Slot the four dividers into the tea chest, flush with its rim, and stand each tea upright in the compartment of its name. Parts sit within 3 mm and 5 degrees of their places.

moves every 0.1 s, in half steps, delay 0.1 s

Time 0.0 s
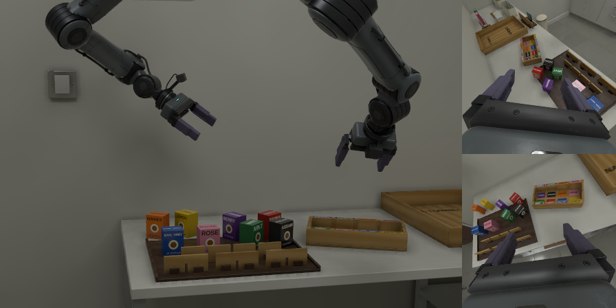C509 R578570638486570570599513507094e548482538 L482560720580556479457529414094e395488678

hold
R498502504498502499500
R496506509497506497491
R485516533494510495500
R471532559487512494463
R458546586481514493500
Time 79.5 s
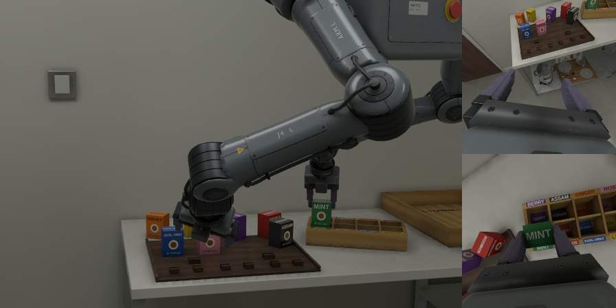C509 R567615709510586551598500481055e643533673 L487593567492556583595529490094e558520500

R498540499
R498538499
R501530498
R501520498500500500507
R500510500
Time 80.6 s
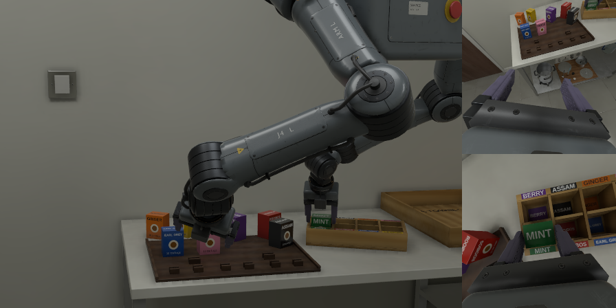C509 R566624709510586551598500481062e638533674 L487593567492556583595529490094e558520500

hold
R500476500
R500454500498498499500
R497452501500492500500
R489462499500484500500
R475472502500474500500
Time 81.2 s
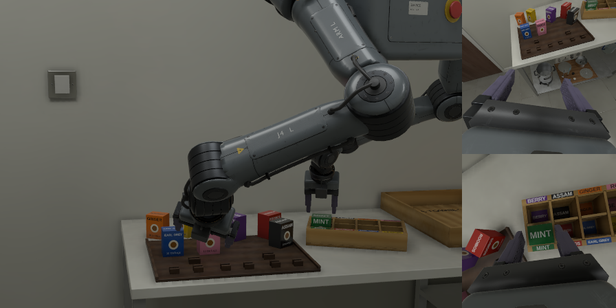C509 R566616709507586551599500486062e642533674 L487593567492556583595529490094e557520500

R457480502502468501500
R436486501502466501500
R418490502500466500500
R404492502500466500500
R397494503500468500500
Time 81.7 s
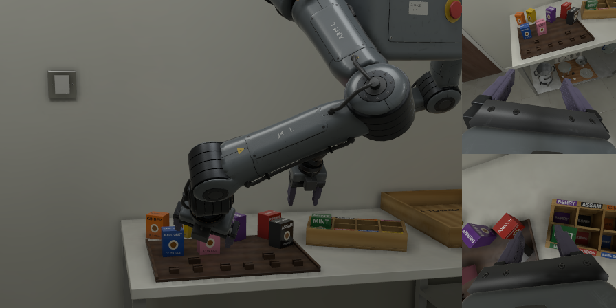C509 R547611710490585551598500519062e633527681 L487593567492556583595529490094e558520500

R394498502500472500500
R394500500502474501500
R394500500502474501500e419492494
R398502501500472500500
R406504499500468500500
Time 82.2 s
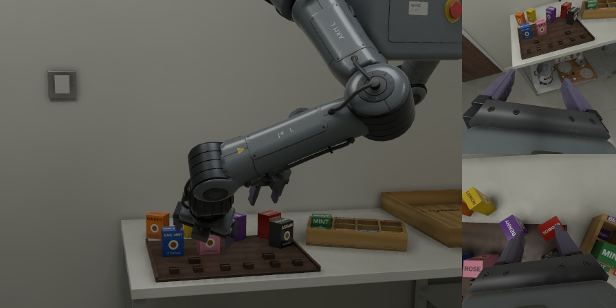C509 R518611711477585547590499544062e610525681 L487593567492556583595529490094e558520500

R419504500501466503497
R441506499501466503500
R461508498502468501500
R478510499500476500500
R492512498500486500500
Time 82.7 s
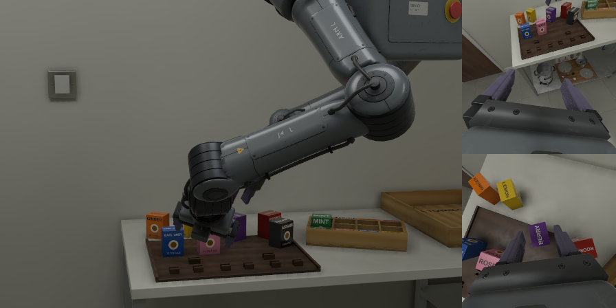C509 R503613711464584540574499567059e599521680 L487593567492556583595529490094e558520500

R498510499500494500500
R501508498
hold
hold
hold
R502516501499500502500
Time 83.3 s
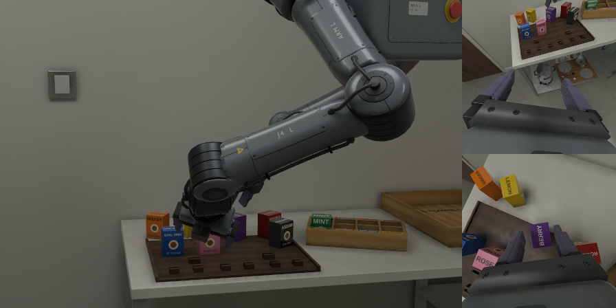C509 R502615710462584539571499570059e598521680 L487593567492556583595529490094e558520500

R502530501
R503532499
R500526500501500503494
R500524500
R503520499500500500500
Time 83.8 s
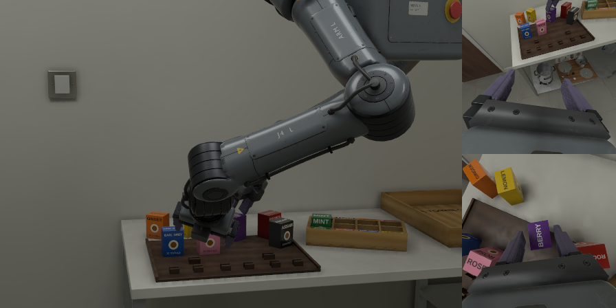C509 R503622711461584539571501570059e595523676 L487593567492556583595529490094e558520500

R498510499
hold
hold
R502500501500500500488
hold
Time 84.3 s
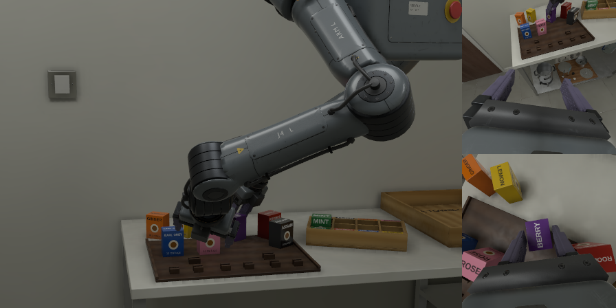C509 R503624710461584538571501571046e594523675 L487593567492556583595529490094e558520500

R500500500
hold
hold
R500474500500498500500
R503446499500494500500
R509422504500488500500
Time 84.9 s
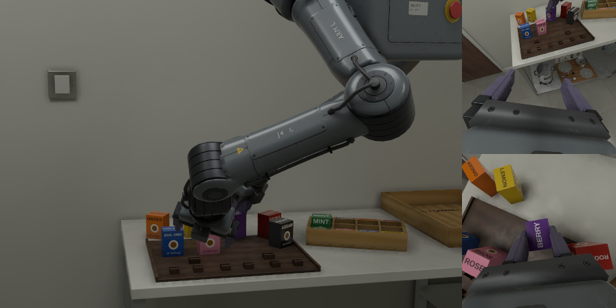C509 R503620710461584538570501571043e596523677 L487593567492556583595529490094e558520500

R520412505500482500500
R542414508500478500500
R565430512501476498500
R585458517499476497500
R595482519498476499500
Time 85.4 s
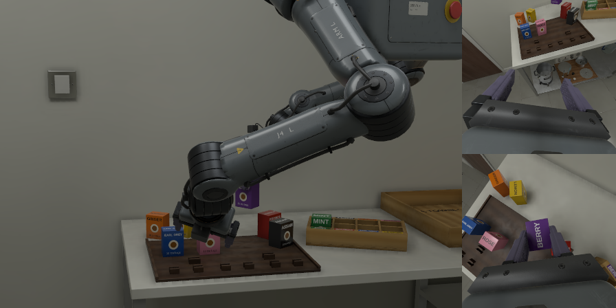C509 R517598713454584530554500584043e620512694 L487593567492556583595529490094e557520500

R601496520500478500500
R601500520500480500500
R601502520500484500500
R600504522500486500500
R601506520498486499500
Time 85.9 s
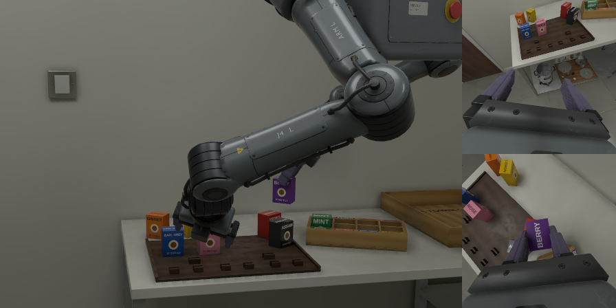C509 R542598718450584522540499592043e642506697 L487593567492556583595529490094e557520500

R598508521499484502500
R595516519500482500500
R585522515500478500500
R555522510500480500500
R526522505500486500500
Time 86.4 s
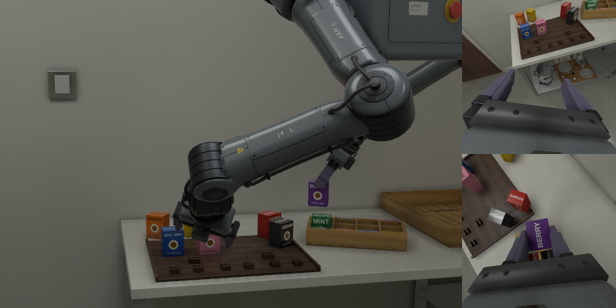C509 R568602723447584512522500598043e662499694 L487593567492556583595529490094e557520500

R504516502
R500510500500498500500
R500504500
hold
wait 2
R500514500
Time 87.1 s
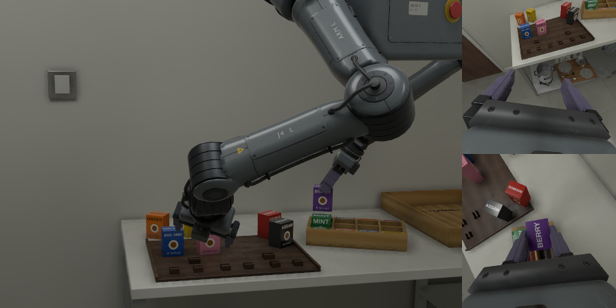C509 R569605723446584510518500598043e661500694 L487593567492556583595529490094e558520500

R500528500
R499534497
R501536498
R501540503
R501542503
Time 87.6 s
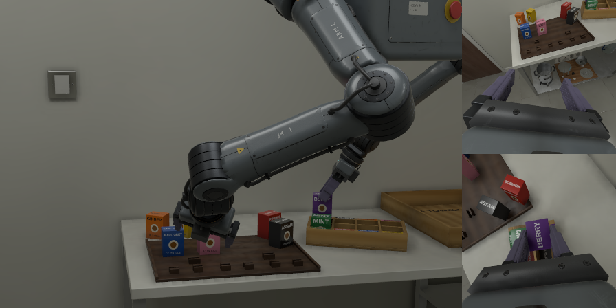C509 R568612723446584510518500598043e658504693 L487593567492556583595529490094e558520500

R500542500
R500538500
R500530500
R499522502500500500504
R501512503
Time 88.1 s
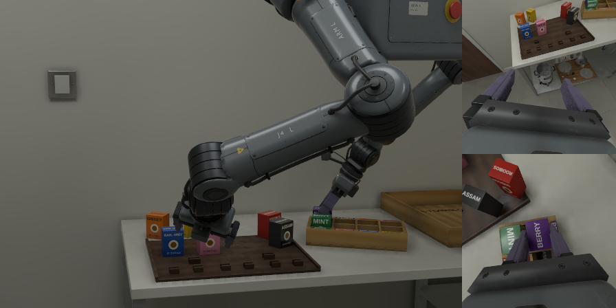C509 R568622723446584510518500598043e653510692 L487593567492556583595529490094e558520500

R500504500
hold
hold
hold
hold
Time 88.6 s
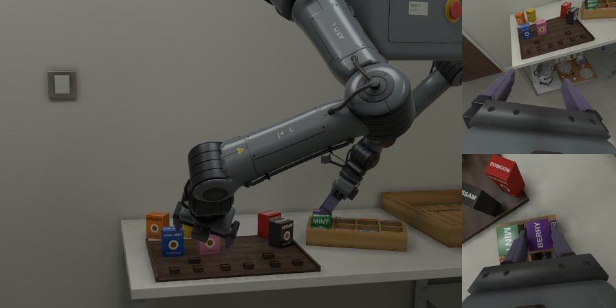C509 R569624723446584510518500598047e652511691 L487593567492556583595529490094e558520500

hold
R500476500
R501450498500500500503
R502436496500502500500
R499440482498502499505
R494460447498504499500
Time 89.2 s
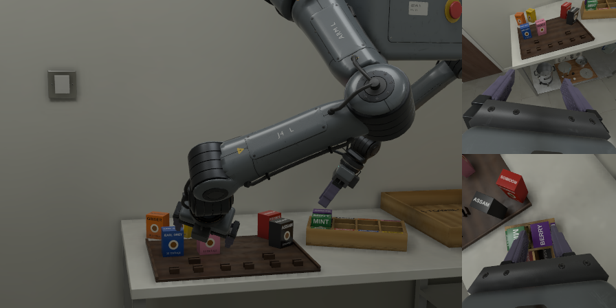C509 R569613722447584511519500598047e657506693 L487593567492556583595529490094e557520500

R491480414499506497508
R492494397499508497500
R490498396500508500503
R491500399500508500500
R492500397499508497503
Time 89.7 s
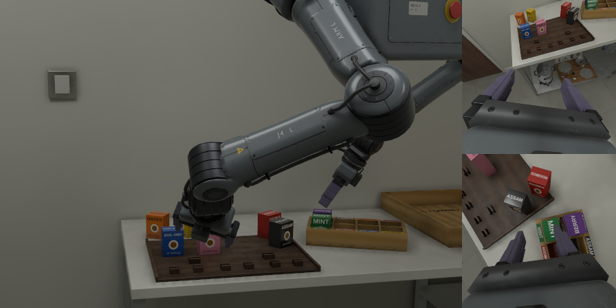C509 R566609695449585514526500596058e664506689 L487593567492556583595529490094e558520500

R490500396499506497500e494522489
R490502396498506499500e491526487
R490502396498506499500e488532483
R490502396500506500504
R490502396501506498500
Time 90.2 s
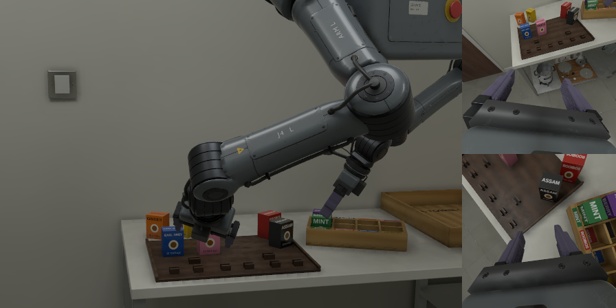C509 R564609670451586516532500595065e663512686 L487593567492556583595529490094e557520500

R492504397499506497503
R491508401498506499500
R494512409500508500504
R494516431501510498500
R496518456499508497500
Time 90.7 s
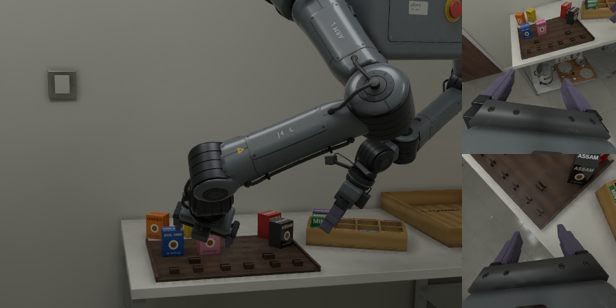C509 R561611643454587519538501592072e656525678 L487593567492556583595529490094e557520500

R498512481
R502504496500502500500
hold
hold
hold
B502503497
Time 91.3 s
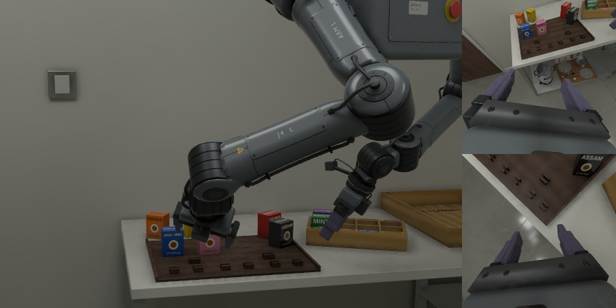C509 R561613639455587520541500591072e653529675 L487593567492556583595529490094e557520500

B505510491
R496498500 B508517483
B511523477
B515529471
B518535465
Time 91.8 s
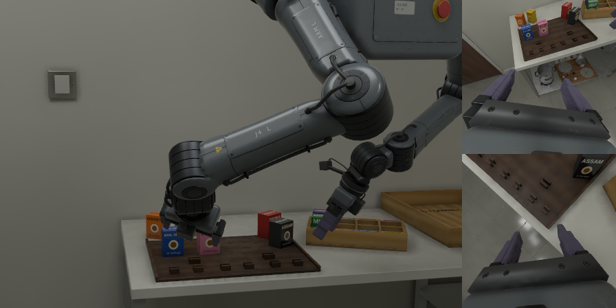C509 R556613639456587522546501589072e648529669 L478593572497556583594529484094e541520501

B521541459
B524545454
B526549450
B528553446
B530557443
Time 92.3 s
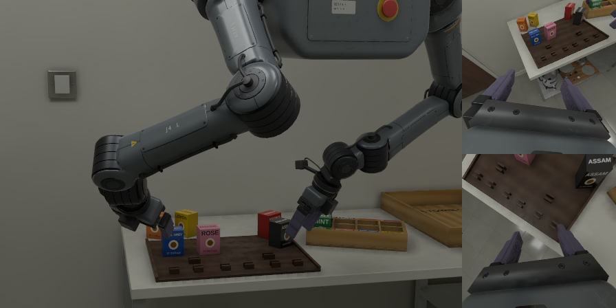C509 R538613642461587530561500579072e634529655 L450593589511556582590529468094e498520509

B532559440
B534560439
B534561438
B534562437
B534562437
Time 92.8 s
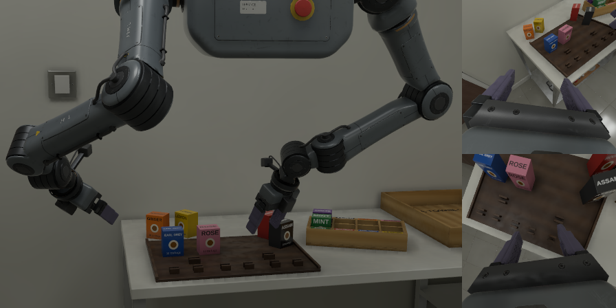C509 R518613650468587537576500565072e616529643 L421593616528556578582529450094e456520525

B533560438
B532558440
B530556443
B528553446
B527549450
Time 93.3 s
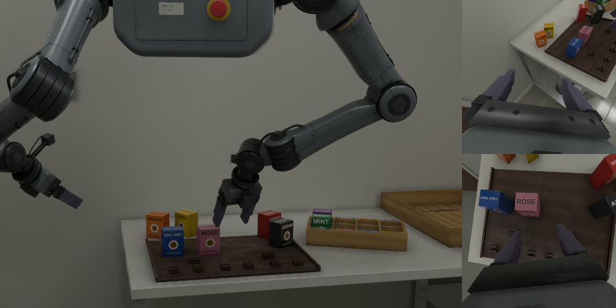C509 R497613664478587544590501544072e588529632 L394593656547556569566529431094e401520563

B524545454
B521541459
B518535465
B515529471
B512523477
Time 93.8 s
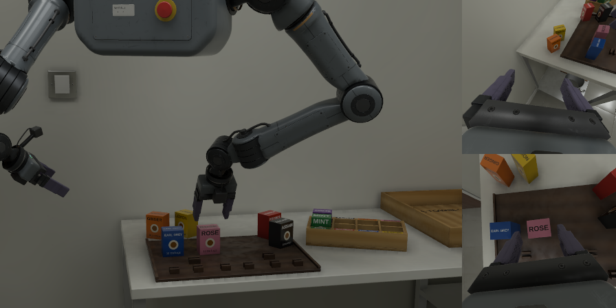C509 R486613675485587547595501530072e574529630 L383593682556556561555530422094e380520585

B508517483
B505510490
hold
hold
hold
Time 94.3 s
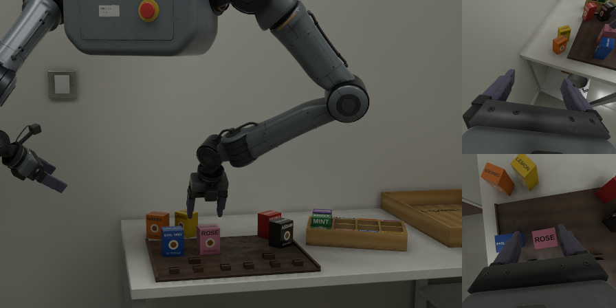C509 R483613680488587548597501524072e568529630 L380593693560556558551529419094e371520596

hold
hold
hold
R501502498
R507516494
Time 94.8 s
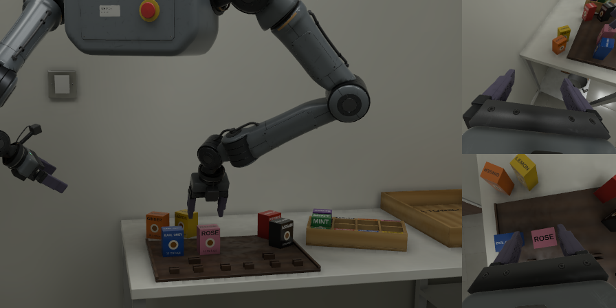C509 R483613680487587548597500525072e568529630 L380593692560556558551529419094e372520596

R513532491500498500500
R511538490
R505536494500498500493
R501532498
R502524501
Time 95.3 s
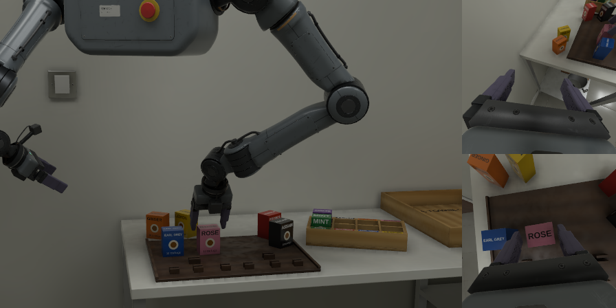C509 R485622678487587548597500526072e567530629 L380593692560556558551529419094e372520596

R502512501
hold
hold
R500500500500500500488
hold
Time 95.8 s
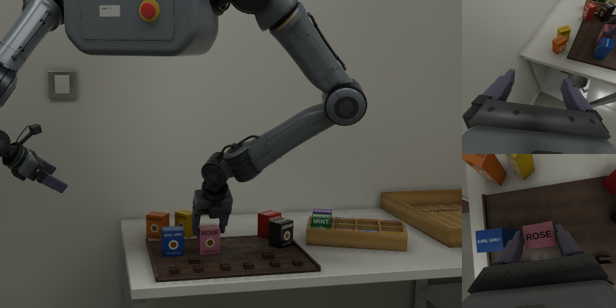C509 R485624678487587548597500526058e566531629 L380593692560556558551529419094e372520596

hold
hold
R502474501500504500500
R507446503500508500500
R530430516501514498500
R553428529501520498500
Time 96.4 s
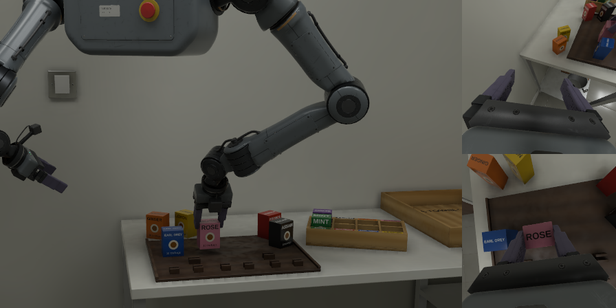C509 R486616678489587548598500522055e570527628 L380593692560556558551529419094e372520596

R572442540500520500500
R586458544500516500500
R595474546500512500500
R595484546500510500500
R597492543500510500500
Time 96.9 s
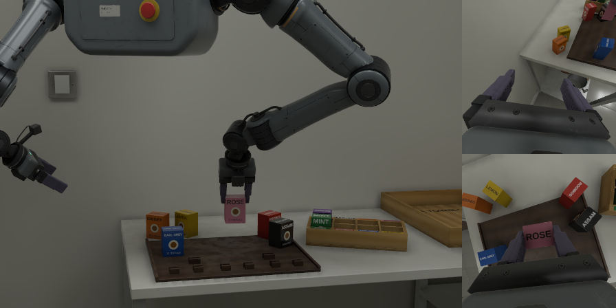C509 R509604690497587549600500507055e582515622 L380593692560556558551529419094e372520596

R600496542500510500500
R601500540498510499500
R601500538498510499500
R600500535500510500500
R602500532500508500500
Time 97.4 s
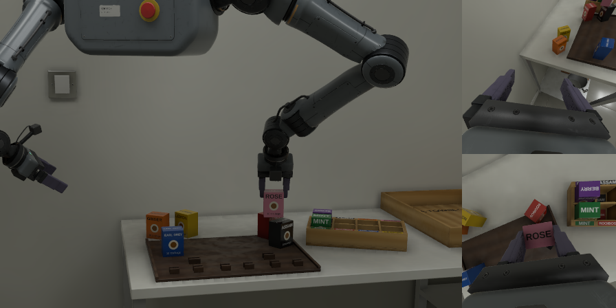C509 R536603700502587549600500497055e588505619 L380593692560556558551529419094e372520596

R603500530500508500500
R604498528500508500500
R603500525500508500500
R605500524501508498500
R604500522501506498500
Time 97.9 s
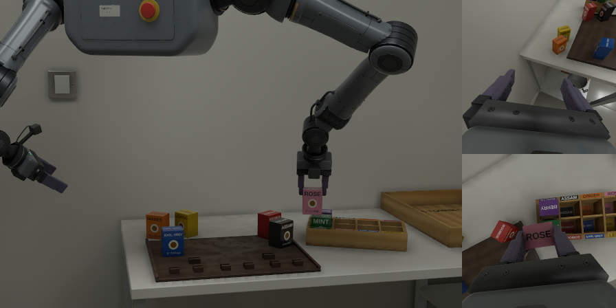C509 R565603708505587549599500489055e591499617 L380593692560556558551529419094e372520596

R604500519500506500500
R606500518
R606502514500504500500
R605502511
R605506511500504500500e499498522
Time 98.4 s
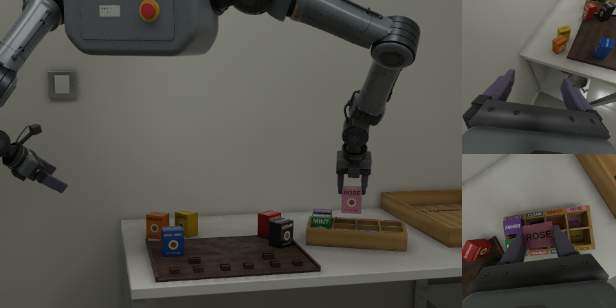C509 R594603712508587549599500485055e591497619 L380593692560556558551529419094e372520596

R601512509e496504527
R594516506501504498500e494510528
R565522502
R537524502
R515520500500502500500
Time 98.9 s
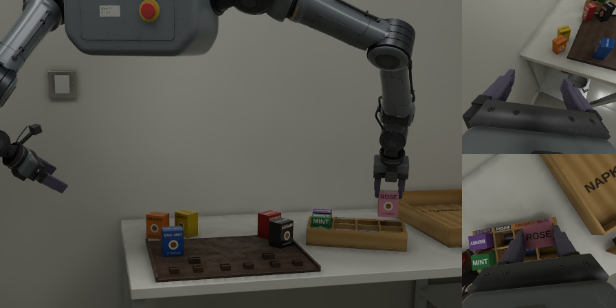C509 R617607714509587549598500482055e590499625 L381593692560556558551529419094e372520596

R504512500
hold
R498502499
hold
hold
